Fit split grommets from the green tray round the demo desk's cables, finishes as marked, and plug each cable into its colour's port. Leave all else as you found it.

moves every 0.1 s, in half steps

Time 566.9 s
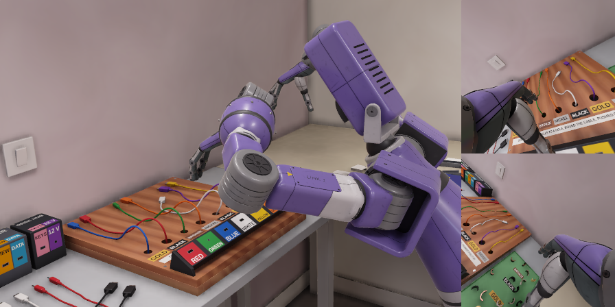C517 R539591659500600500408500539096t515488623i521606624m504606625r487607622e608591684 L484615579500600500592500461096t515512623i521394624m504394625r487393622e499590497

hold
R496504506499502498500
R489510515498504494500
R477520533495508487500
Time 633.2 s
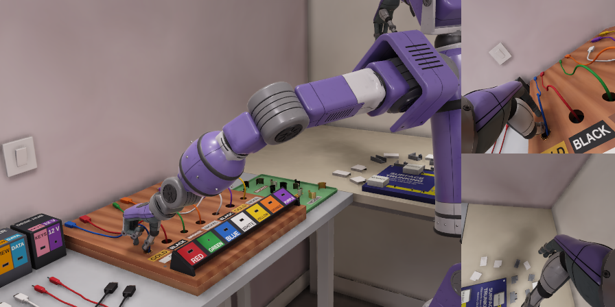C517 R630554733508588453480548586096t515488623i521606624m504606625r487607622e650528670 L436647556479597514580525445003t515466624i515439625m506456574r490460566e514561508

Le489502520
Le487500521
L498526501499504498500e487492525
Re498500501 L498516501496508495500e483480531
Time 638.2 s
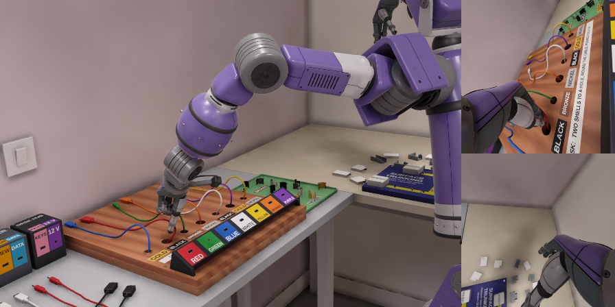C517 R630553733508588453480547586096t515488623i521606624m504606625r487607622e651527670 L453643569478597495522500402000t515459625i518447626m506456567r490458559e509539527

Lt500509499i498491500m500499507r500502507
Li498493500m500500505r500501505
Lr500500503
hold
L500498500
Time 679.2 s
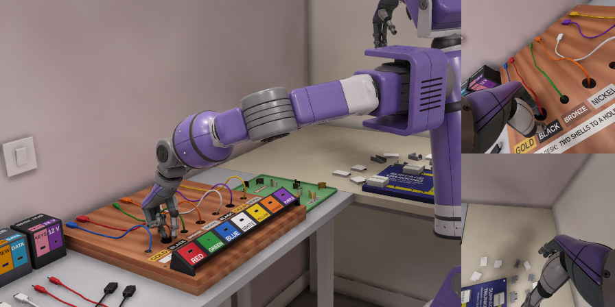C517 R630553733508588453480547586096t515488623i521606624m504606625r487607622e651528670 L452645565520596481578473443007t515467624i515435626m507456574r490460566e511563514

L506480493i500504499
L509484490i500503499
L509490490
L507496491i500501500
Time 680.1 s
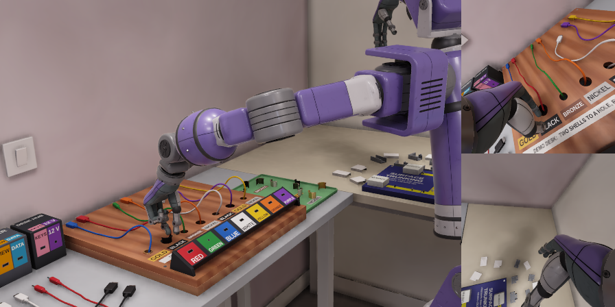C517 R630553733508588453480547586096t515488623i521606624m504606625r487607622e651528670 L454642563519596481577473442003t515466625i516440625m507456574r490460566e513562509

L497504503506516504500t500495500i501505500
L494504507509524505500t500495500i500505500
L492506506510530504500t500495500i500505500
L494508507511530506500t500499500i500503500
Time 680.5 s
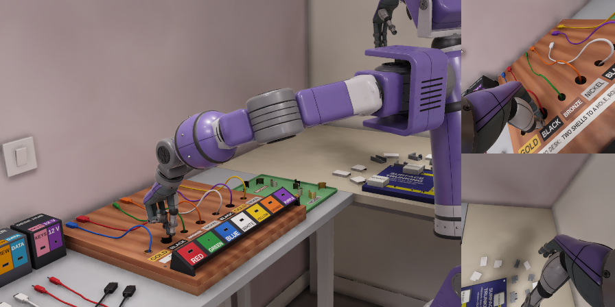C517 R630553733508588453480547586096t515488623i521606624m504606625r487607622e651528670 L452643564513598484567480429000t515460625i516446626m507456574r490460566e513562509

L495510504509522505500t500493498i501507498m500500499r500500499
L496510502505512502500t501488496i502512496m500500497r500500497
L498508501t501489496i502510496
L500508500t500495498i501505498m500500497r500500497
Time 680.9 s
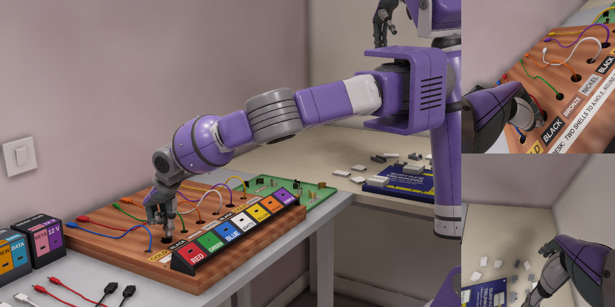C517 R630553733508588453480547586096t515488623i521606624m504606625r487607622e651528670 L451645565509599487559484421000t515458624i517448626m507456572r490460564e513563510

L501508497500500500500t501491497i502509497m500500497r500500497
L501510497t501488496i502512496m500500497
L501512497t501492498i501508498m500500497r500499497
L501514497t501491497
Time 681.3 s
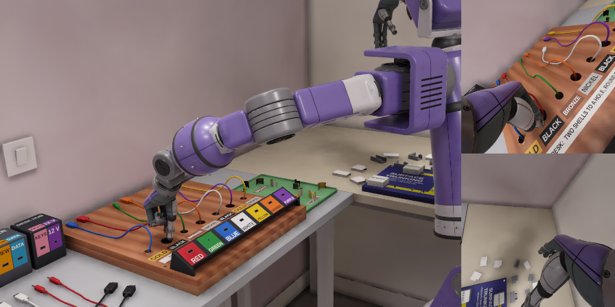C517 R630553733508588453480547586096t515488623i521606624m504606625r487607622e651528670 L452646565509599488559484421000t515459625i517449626m507456568r490459560e513563510

L501514497t501489497i501509497
L502512499t501487496i501511496m500500499r500499499
Lt502486495i502512495m500500498r500499499
L500506500t502484495i503513495r500499498
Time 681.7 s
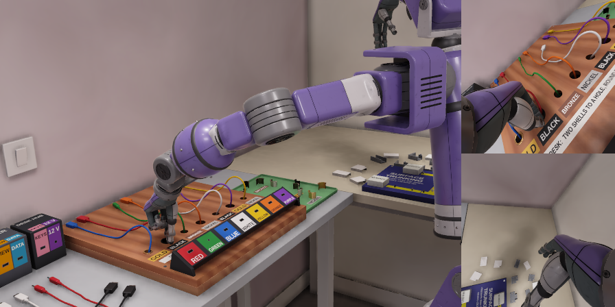C517 R630553733508588453480547586096t515488623i521606624m504606625r487607622e651528670 L452648565509599488559484421000t514459625i517449625m507456566r490458558e512563511

Lt501489497i501509497
Lt501490497i500508497r500500501
Lt501489496i500510496m500500501
Lt501490497i501509497
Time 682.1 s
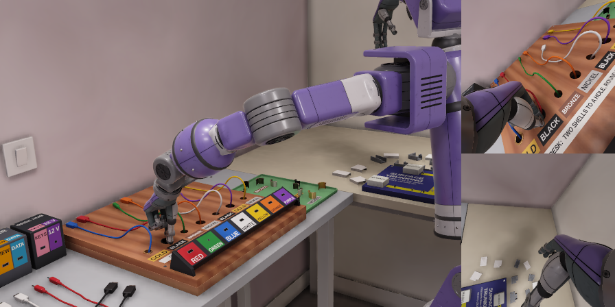C517 R630553733508588453480547586096t515488623i521606624m504606625r487607622e651528670 L452649565509599488559484421000t514459625i518450625m507456566r490458559e512563511

Lt501488497i501509497m500500502r500501501
L501504497t501488497
L501502497t501493498i501504498m500500502r500501502
L501498497t501502499i499495500m500501505r500501505
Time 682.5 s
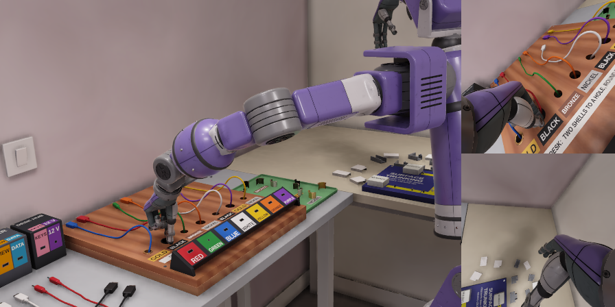C517 R630553733508588453480547586096t515488623i521606624m504606625r487607622e651528670 L452648564509599487559484421000t514459626i517449625m507456568r490459560e512563511

L500492500t501508499i499490500m500500506r500501506
L500486500t501507499i498488501m500500505
L503486497497500499500i499493499
L505492491496500495500
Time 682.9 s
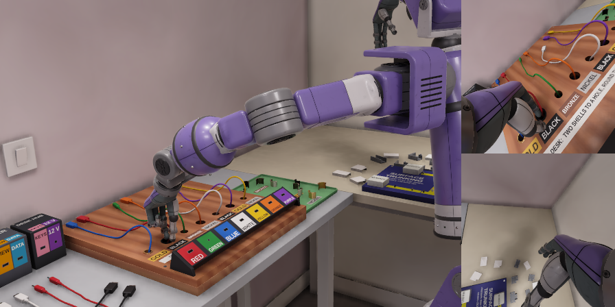C517 R630553733508588453480547586096t515488623i521606624m504606625r487607622e651528670 L452646564510598486559483421004t515467624i515439626m507456574r490460566e513563510

L505500491496500495500
L503504492495500498500
L503510497
L502512499499500498500
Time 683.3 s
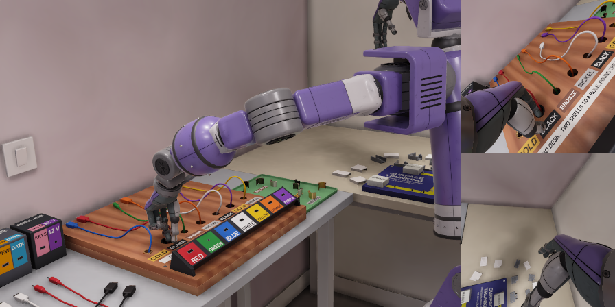C517 R630553733508588453480547586096t515488623i521606624m504606625r487607622e651528670 L453647563512598484559480422004t515467624i516440625m507456574r490460566e513563510

L500514500
L501518497
L503520497
L504524494i499496502
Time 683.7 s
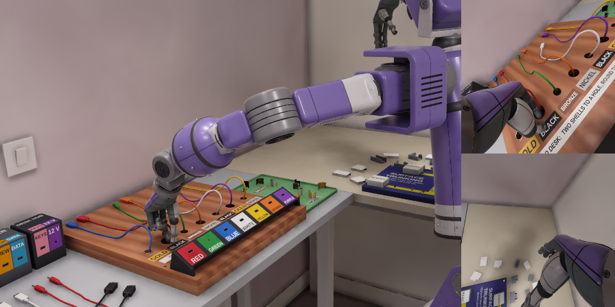C517 R630553733508588453480547586096t515488623i521606624m504606625r487607622e651528670 L452648563511598485559481422002t515467624i516444624m507456574r490460566e512563511

L506524493i499494502
L508524492i499492503
Li499490503
Li498488504
L509524490i498487504
Li498486504
Li498485504
Li498484504
Li498482504
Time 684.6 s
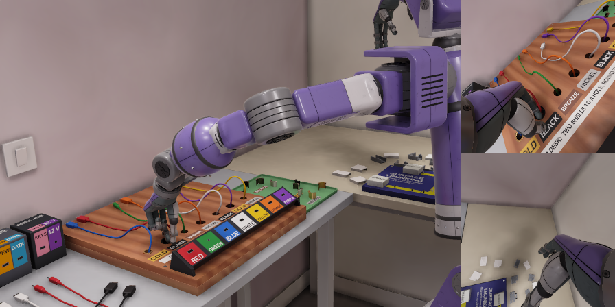C517 R630553733508588453480547586096t515488623i521606624m504606625r487607622e651528670 L452648563511598485559482422002t515467624i516445624m507456574r490460566e512563511

Li497481504
Li497480504
Li497479504
Li497478504
Li497478503
Li497477503
Li497476503
Li497476504
Li497475504
Li497474504
L504528494
Li497473503
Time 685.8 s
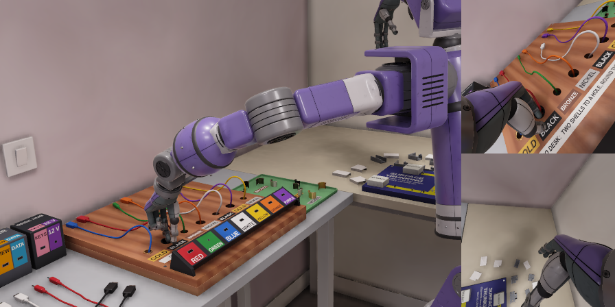C517 R630553733508588453480547586096t515488623i521606624m504606625r487607622e651528670 L453648563511598485559482422002t515467624i516443625m507456574r490460566e512563511

Li497472502e499508507
Li496471502
Li496471503
Li496470503
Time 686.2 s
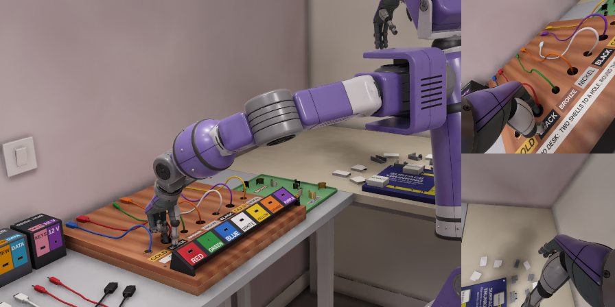C517 R630553733508588453480547586096t515488623i521606624m504606625r487607622e651528670 L453649562512598484559480422010t515467624i514428628m507456574r490460566e512564511

Li499488500e495498509
L500516500i499492500e495498509
Lt499501500i499495500e497500508
Li499497500e496502506
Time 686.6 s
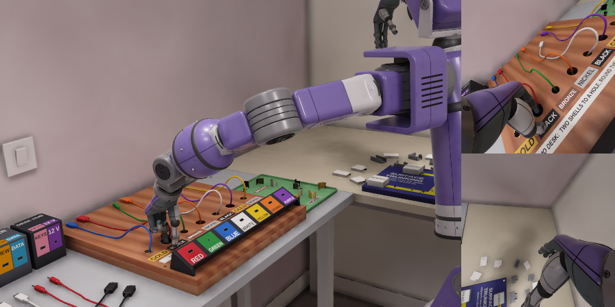C517 R630553733508588453480547586096t515488623i521606624m504606625r487607622e651528670 L453649562512598484559480422010t515468624i514428627m507456574r490460566e512563511

L500516500i500498500e505526496
Re497498499 Li500501500e508534492
Re502496499 Li500501500e510538492
Re508482494 Li501503500e513542490
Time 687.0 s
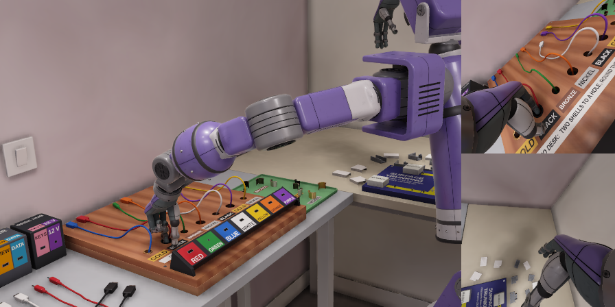C517 R630552733508588454480547586096t515488623i521606624m504606625r487607622e650529671 L453649563512598484559480422011t515469624i514431627m507456574r490460566e513566510

Re506490498 Lt500498500i501504499e521566487
Re506490498 L503514497i501505499e525582483
Re506490498 L503510497t499497500i500505499e529586481
Re506490498 L503502497i500504499e530586479
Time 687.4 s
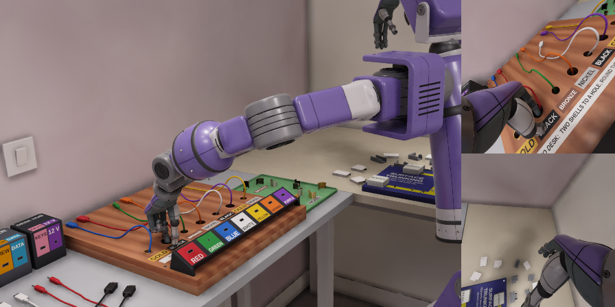C517 R630552733508588453480547586096t515488623i521606624m504606625r487607622e650529671 L453649563513598484559479422008t515469625i515436626m507456574r490460566e512566511

Re506490498 L503492497t500496500i501504499e531580474
Re506490498 L500480496e529574475
Re506488498 L494474502t500499500i500506499e522566485
Re506490498 L489478509504502500500t500501500i500507499e514558498
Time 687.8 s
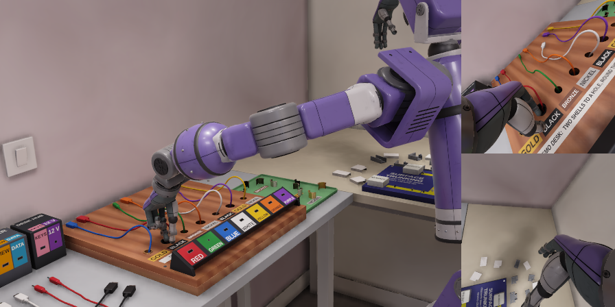C517 R630552733508588453480547586096t515488623i521606624m504606625r487607622e650529671 L452646561511598484559481422003t515466624i516439625m507456574r490460566e515569507

Re506490498 L474486521511502506500i500504499e508552510
Re506490498 L468498528515502511500i500499500e507550512
Re506490498 L469504535519500514500t500501500e512564513
Re506490498 L478506535523500514500e521580504
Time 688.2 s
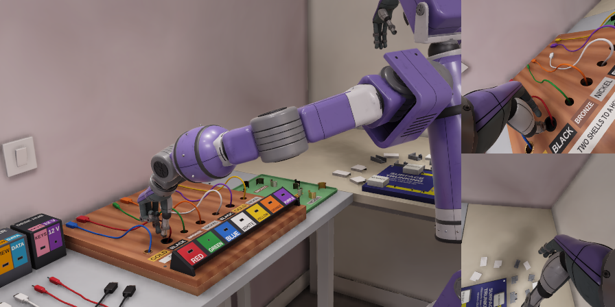C517 R630552733508588453480547586096t515488623i521606624m504606625r487607622e650529671 L446644568500600498561499420004t515467624i516440625m507456574r490460566e515571507

Re506490498 L491508525526502515500e536600492
Re506490498 L498510516526504515500e549614486
Re506490498 L501514513523504514500e541592490
Re506490498 L498520512517502510500e507514501
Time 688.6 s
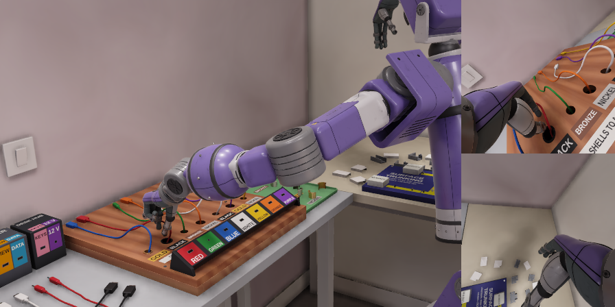C517 R630552733508588453480547586096t515488623i521606624m504606625r487607622e650529671 L447644571486598517559522422004t515467624i516439625m507456574r490460566e522580500

Re506490498 L496524510510502504500
Re506490498 L494524507
Re506490498 L498520501
Re506490498 L501522497
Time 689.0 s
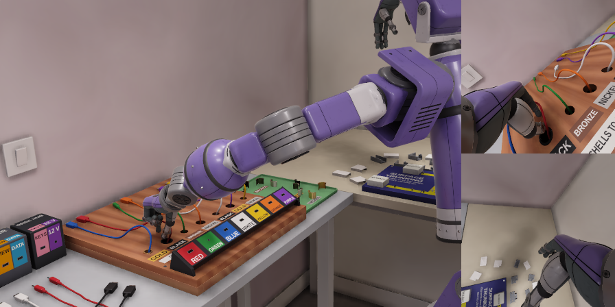C517 R631552733508588453480547586096t515488623i521606624m504606625r487607622e650529671 L446647572485597520558525423005t514468624i516439625m507456574r490460566e517571504

Re506490498 L499526498t501498500
Re506490498 L500528500
Re506490498 L502530499
L490508502499500498500t500500501i500498500
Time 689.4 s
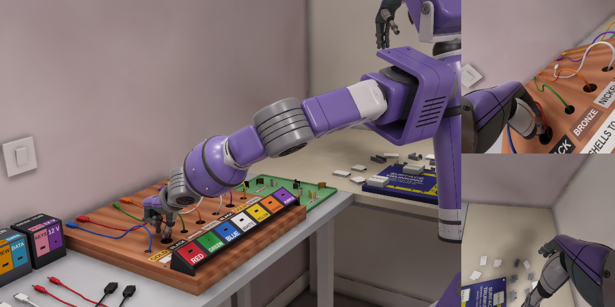C517 R632553732508588453480547586096t515488623i521606624m504606625r487607622e650529671 L446647572485597519559524423005t516467623i516439625m507456574r490460566e515568507

hold
Lt498500501
Lt495496500
hold
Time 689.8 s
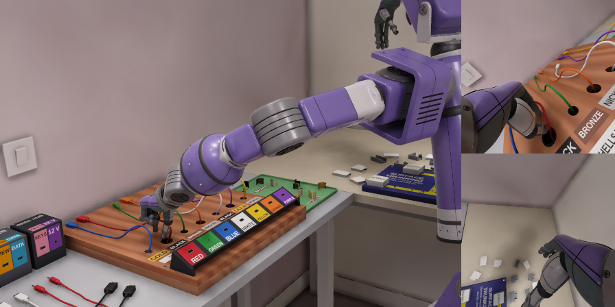C517 R631553733508588453480547586096t515488623i521606624m504606625r487607622e649529671 L445647572486597518559523423009t519471625i516438625m507456574r490460566e514568507

R490500502 Lt494495499
L503510501t493494499
L503508501
L503506501t493494499
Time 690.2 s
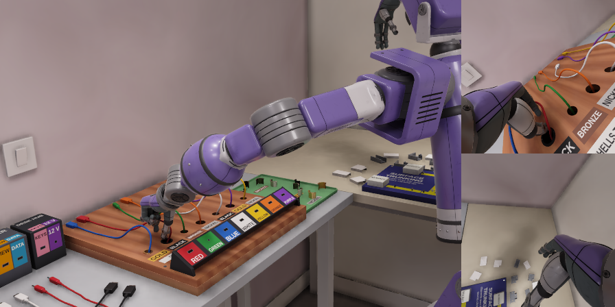C517 R631553733508588453480547586096t515488623i521606624m504606625r487607622e649529670 L445647572487597518559523423009t517470625i516438625m507456574r490460566e515568507

L501502502t497495499i500501500
L501494502t498491498i500506499m500500499r500500499
L501474502500502500500i501507498m500500497r500500497
L500448506497504497500t500491497i501506498m500500497
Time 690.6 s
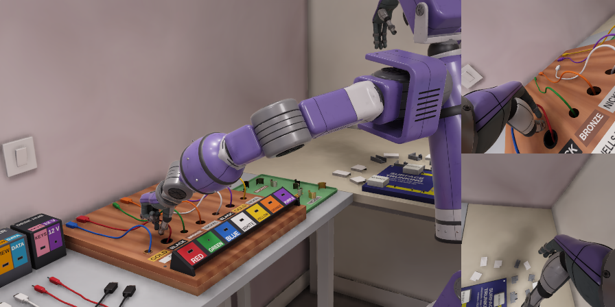C517 R629552733508588453480547586096t515488623i521606624m504606625r487607622e649529670 L445643572487598518558522422000t515462623i516444624m507456572r490460564e516567505

L504434505491506493500t499504501i499496501m499500502r500500502
L516426528485516489500t499506501m499500502
L529426559478526488500m500500502
L546450591481532491500
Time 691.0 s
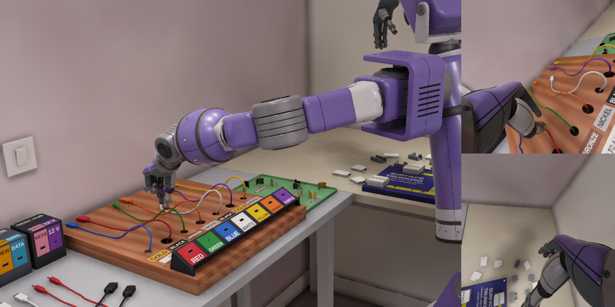C517 R630552733508588453480547586096t515488623i521606624m504606625r487607622e649529670 L450628581495600507548508412004t515467624i516440625m506456574r490460566e515565506

L560478614490536496500
L565498620495536498500
L566500622497536499500
L567500621497536499500e466496575
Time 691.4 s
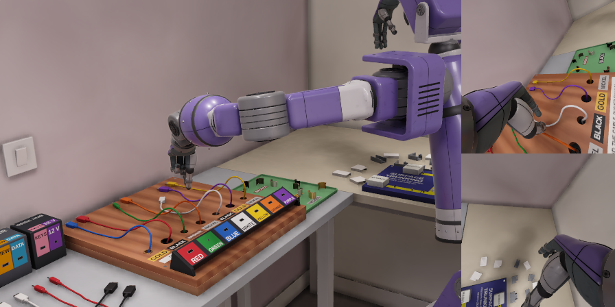C517 R630553733508588453480547586096t515488623i521606624m504606625r487607622e649529670 L464627606498600503523503403005t515467624i515439625m506456574r490460566e509564518

L567500621497536499500e470494584
L566500622497536499500e470492595
L564502619496536500500e479496602
L566498622496538502500e486498607
